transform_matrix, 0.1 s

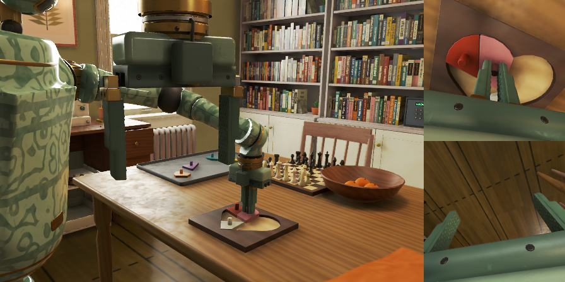R 444 -367 329, 0 -1 -100, 87 50 -1, 110. L 590 239 33, 0 0 -100, 77 -64 0, 10. Base. Camera 476 -729 420, 1 98 -20, 100 -1 1
right matrix: -0.501 0.865 -0.003 0.444 0.865 0.501 -0.007 -0.367 -0.004 -0.006 -1.000 0.329; gripper: 0.110
left matrix: 0.636 0.772 -0.002 0.590 0.772 -0.636 0.000 0.239 -0.002 -0.001 -1.000 0.033; gripper: 0.010
base: 0.000 0.000 0.000

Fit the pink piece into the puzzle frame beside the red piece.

left matrix: 0.635 0.772 -0.002 0.590 0.772 -0.635 0.000 0.239 -0.001 -0.001 -1.000 0.033; gripper: 0.024
